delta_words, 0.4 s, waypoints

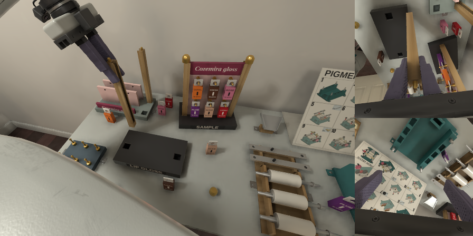R 630 228 85, -4 94 34, -95 7 -29, 128. L -176 261 392, 41 91 -8, 22 -1 98, 22. Base. Head 28 49. Camera 557, 0 75 66, 100 0 0

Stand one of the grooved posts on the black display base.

R right 0 tipaway 0 L left 17 down 19 near 73 tipnear 1 close 21 B500500500
